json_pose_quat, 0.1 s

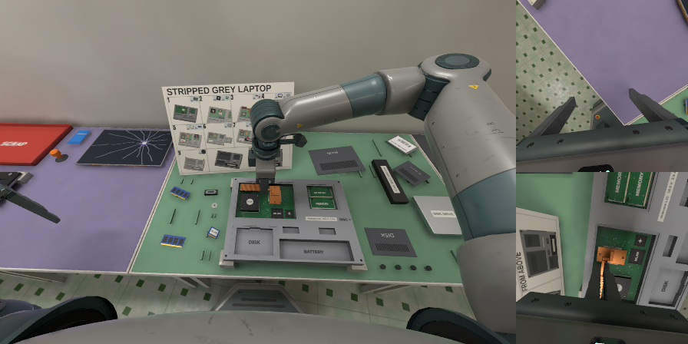R 463 -6 55, 0 0 -100, -100 0 0, 7. L 253 551 125, 0 0 -100, 87 -50 0, 128. Base. Camera 129 4 558, 62 2 -78, 3 -100 0
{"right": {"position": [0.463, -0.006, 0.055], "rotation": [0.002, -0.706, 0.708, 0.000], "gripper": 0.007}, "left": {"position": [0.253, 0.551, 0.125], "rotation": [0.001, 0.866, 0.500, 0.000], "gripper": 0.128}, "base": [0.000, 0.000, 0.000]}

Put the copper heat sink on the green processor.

{"right": {"rotation": [0.001, -0.706, 0.708, 0.000], "gripper": 0.022}}
